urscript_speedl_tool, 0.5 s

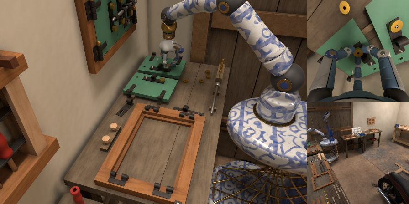R 66 687 1131, 1 100 0, -99 1 -11, 19, tips 0 -16 146, 16 9 146, -16 9 146. Base. Camera 1557, -1 64 77, 100 1 0

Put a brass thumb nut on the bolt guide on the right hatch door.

speedl(in_tool([-0.001, 0.000, 0.029, 0.01, 0.02, 0.02]), a=5)
rq_move(248)
set_thumb([0.000, 0.000, 0.000])
set_index([0.000, 0.000, 0.000])
set_middle([0.000, 0.000, 0.000])
set_base([0.000, 0.000, 0.000])
